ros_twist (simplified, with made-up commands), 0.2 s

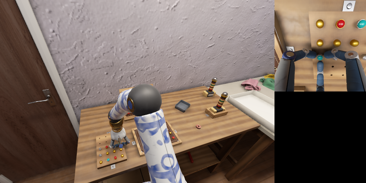R 478 88 20, -1 0 -100, 52 86 -1, 24, tips 0 -20 133, 17 10 133, -18 10 133. Base. Camera 24 123 729, 78 -26 -57, -32 -95 0

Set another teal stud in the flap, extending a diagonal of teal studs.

twist: {linear: {x: 0.001, y: 0.000, z: -0.012}, angular: {x: 0.00, y: 0.00, z: 0.00}}
gripper: {position: 0.015}
thumb: {thumb_x: 0.000, thumb_y: 0.010, thumb_z: 0.000}
index: {index_x: -0.007, index_y: -0.011, index_z: 0.000}
middle: {middle_x: 0.010, middle_y: -0.005, middle_z: 0.000}
cmd_vel: {linear: {x: 0.000, y: 0.000}, angular: {z: 0.00}}
